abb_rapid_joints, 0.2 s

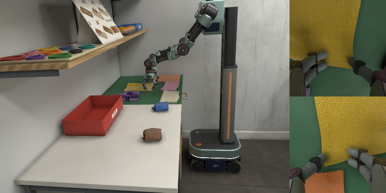R joints 32 -11 42 -6 -71 7, 569 -109 21, 6 7 -100, 100 0 6, 40, tips 0 -29 145, 12 28 147, -12 28 147. L joints 32 -11 43 -6 -71 7, 569 115 20, 5 -7 -100, -100 0 -5, 40, tips 0 29 146, 12 -28 147, -12 -28 147. Torso joints 850. Base. Camera 242 2077 630, 18 -93 -32, -98 -16 -7
T_ROB_R: MoveAbsJ [31.6,-11.2,42.4,-6.1,-70.9,7.2], vmax, fine, tool0;
T_ROB_R: g_MoveTo 40.0;
T_ROB_R: Set_thumb [0.0,-29.5,145.4];
T_ROB_R: Set_index [11.5,27.7,146.6];
T_ROB_R: Set_middle [-11.5,27.6,146.6];
T_ROB_L: MoveAbsJ [31.6,-10.7,42.6,-5.8,-71.2,7.1], vmax, fine, tool0;
T_ROB_L: g_MoveTo 40.1;
T_ROB_L: Set_thumb [0.0,29.0,145.7];
T_ROB_L: Set_index [11.5,-28.0,146.6];
T_ROB_L: Set_middle [-11.5,-28.3,146.8];
Set_torso [849.6];
Set_base [0.0,0.0,0.0];

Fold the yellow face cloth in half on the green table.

T_ROB_R: MoveAbsJ [32.1,-11.2,41.7,-6.1,-70.8,6.8], vmax, fine, tool0;
T_ROB_R: g_MoveTo 42.7;
T_ROB_R: Set_thumb [0.0,-31.7,146.2];
T_ROB_R: Set_index [11.5,27.8,146.6];
T_ROB_R: Set_middle [-11.5,27.7,146.6];
T_ROB_L: MoveAbsJ [32.1,-10.7,41.8,-5.5,-71.2,6.6], vmax, fine, tool0;
T_ROB_L: g_MoveTo 41.7;
T_ROB_L: Set_thumb [0.0,29.9,145.4];
T_ROB_L: Set_index [11.5,-28.1,146.5];
T_ROB_L: Set_middle [-11.5,-27.7,146.7];
Set_base [-0.1,0.0,0.0];
